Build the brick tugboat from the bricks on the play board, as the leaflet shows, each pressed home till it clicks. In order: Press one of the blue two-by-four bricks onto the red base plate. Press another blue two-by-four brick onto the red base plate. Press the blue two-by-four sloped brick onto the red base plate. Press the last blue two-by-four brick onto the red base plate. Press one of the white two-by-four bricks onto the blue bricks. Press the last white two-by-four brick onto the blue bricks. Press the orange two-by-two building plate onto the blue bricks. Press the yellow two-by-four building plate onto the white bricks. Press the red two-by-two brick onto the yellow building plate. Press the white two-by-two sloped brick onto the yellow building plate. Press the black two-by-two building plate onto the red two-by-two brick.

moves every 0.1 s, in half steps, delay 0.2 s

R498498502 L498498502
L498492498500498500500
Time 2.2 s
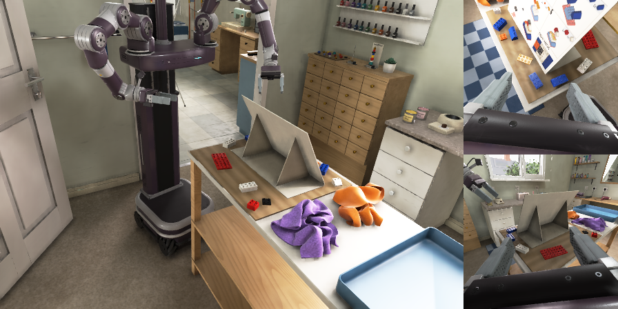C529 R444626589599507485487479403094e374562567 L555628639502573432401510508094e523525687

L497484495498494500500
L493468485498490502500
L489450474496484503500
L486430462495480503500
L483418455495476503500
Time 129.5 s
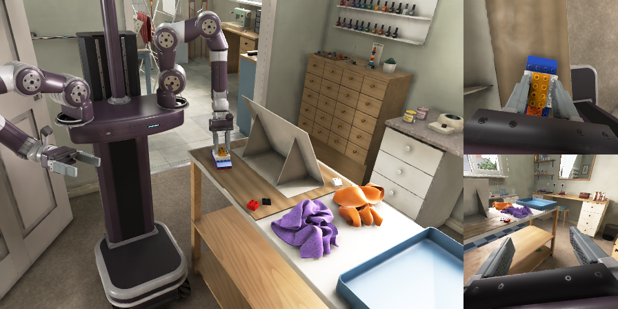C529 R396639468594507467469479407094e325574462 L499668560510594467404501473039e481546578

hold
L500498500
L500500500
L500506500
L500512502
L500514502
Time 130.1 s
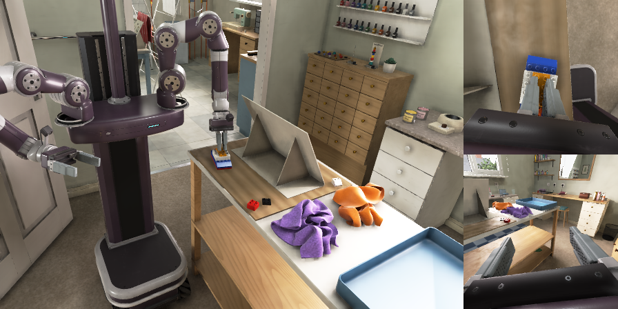C529 R396639468594507467469479407094e325574462 L499668560509594467404500473013e482546578

L500514500
L500518500
hold
L500518500
hold
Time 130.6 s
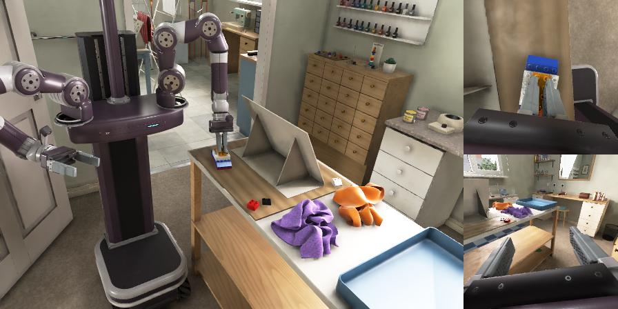C529 R396639468594507467469479407094e325574462 L499669560510594467404501473013e482548578

hold
L500510500500500500500
L500502500
L500500500
R500498500
R491500496 L500494500
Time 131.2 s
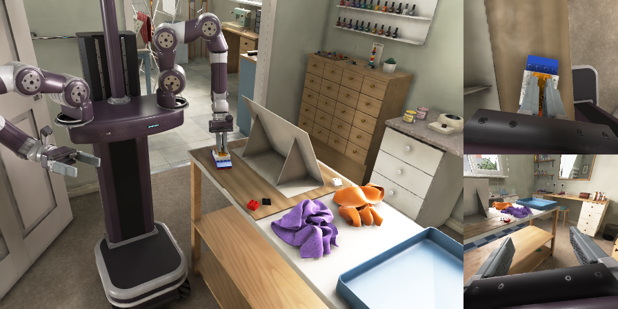C529 R396639468594507467469479407094e325574462 L499669560510594467404501473013e481548578

R479502488 L498484500
R463502477 L496470499500504500500
R447504468 L493458493498508498535
R431506461 L484450481494516499500
R422508455 L474450464492522500500
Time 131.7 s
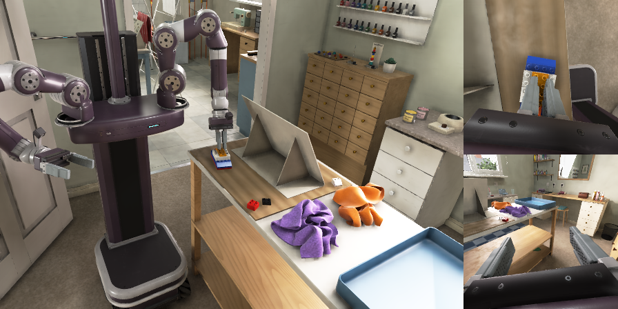C529 R390639465594507467469479407094e322572464 L499665560510594467403501475018e480544578

R419508451e481494516 L466458444492528500500e485466475
R419508451e474500522 L459466427490532500500e487474466
R426508456e477504517 L451474418488534500500e482484461
R440506463e482508512 L444480415488534502500
R458504474 L440484416488534502500
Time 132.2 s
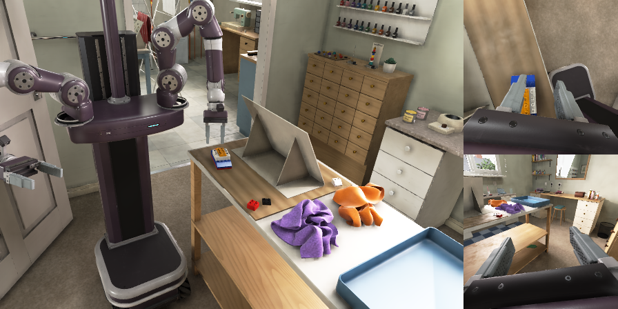C529 R370642453594507468470479407094e315569471 L490654547502591460400501497048e475535573

R472502483 L436488417486534503500e484502458
R486500493 L431492420486534503500e487506456
L428496427487534505500e493506453
L425498429487534505500e490510451
L423500434489534504500
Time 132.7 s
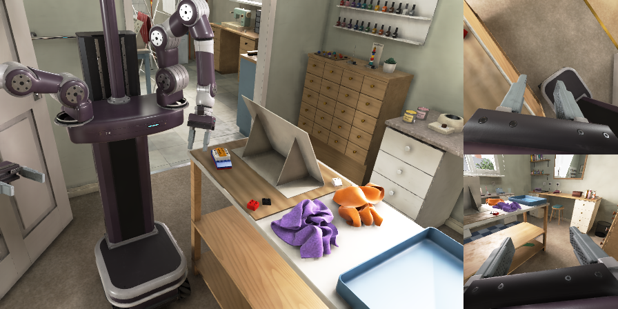C529 R361642447594507467469479407094e312571473 L474651525488587453404501527048e469533562

L427502443489530506500
L436500454491526506500
L453500467493520505500
L469500480495512503500
L486500491496506503500
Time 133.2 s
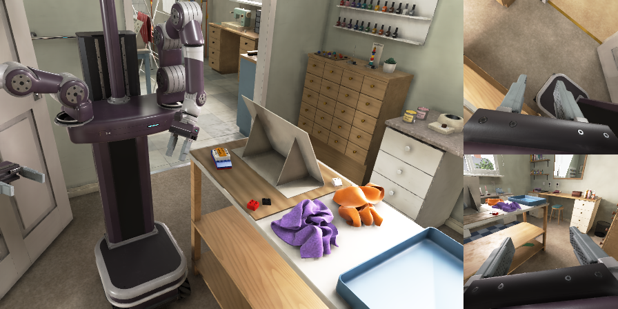C529 R361642447594507467469479407094e312570473 L455651509472583452414501551048e464536550

hold
hold
L500500502
hold
B500499501
B501498504
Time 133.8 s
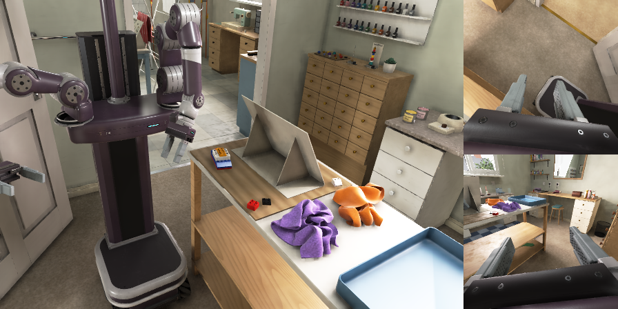C529 R361642447594507467469479407094e312570473 L452652507469582452416500554048e463537548

B501496509
B502493514
B503490518
B503488523
B504485528
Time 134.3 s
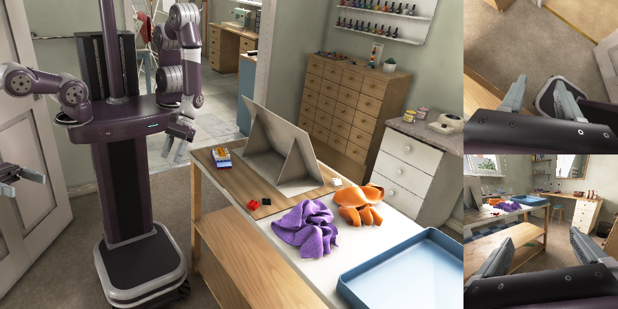C529 R363642445595507469471479407094e313571469 L453652507470582451415500552048e462537548

B505483533
B506481538
R502500500 B506479542
B506476545
B507474550
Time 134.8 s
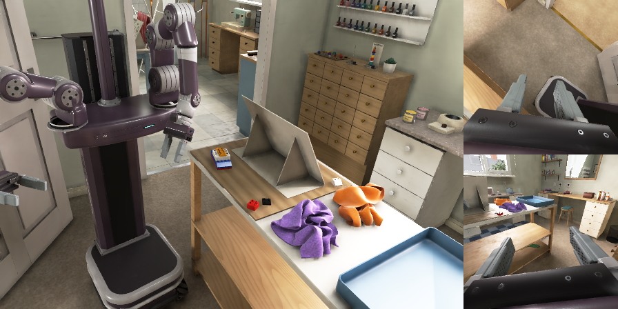C529 R370642436598507480482479404094e318571455 L452652507475582448410500543048e458537549

B508473554
B510470558
B510468562
B511467565
B511466568
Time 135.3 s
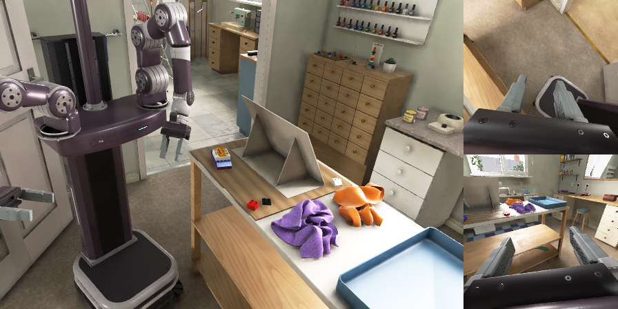C529 R385642422600507498500479402094e330571431 L452652508485582444403500525048e450537549

B511464571
B512462574
B513461576
B513459579
B513459581
